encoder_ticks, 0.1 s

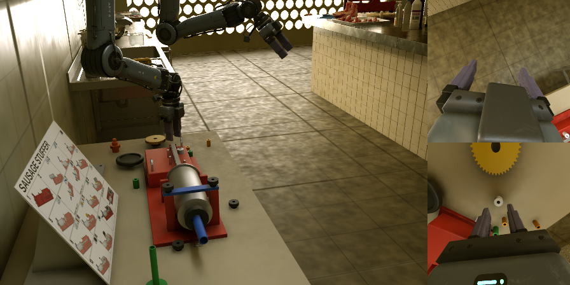R joints -2 17 -80 89 -4 -72 99, 90 14 65, 0 0 -100, 26 97 0, 37. L joints -15 7 0 125 -2 -70 3, 466 275 347, 64 6 -77, -3 -99 -10, 94. Torso joints 726. Base. Camera 750 -1401 643, -31 88 -37, 95 32 -4
2030,2239,1137,3058,2003,1229,3174,37,1877,2123,2052,3468,2020,1251,2077,94,726,0,0,2048

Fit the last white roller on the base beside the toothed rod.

2031,2225,1139,3006,2007,1271,3169,37,1877,2123,2053,3468,2019,1251,2076,94,726,0,0,2048
